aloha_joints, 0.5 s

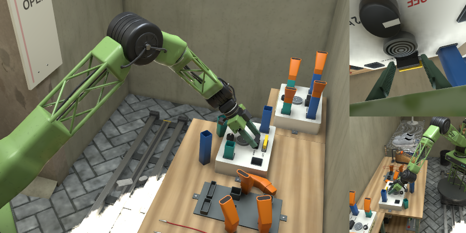R joints -10 52 86 -70 37 112, 1075 33 83, 47 -49 -73, 72 70 -1, 64. Torso joints 563. Base. Camera 239 -874 1049, 38 72 -58, 89 -46 1
[-0.167, 0.907, 1.502, -1.224, 0.644, 1.960, 0.61, 0.563, 0.000, 0.000, 0.000]

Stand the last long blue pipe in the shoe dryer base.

[-0.179, 0.816, 1.583, -1.100, 0.571, 1.799, 0.61, 0.563, 0.000, 0.000, 0.001]
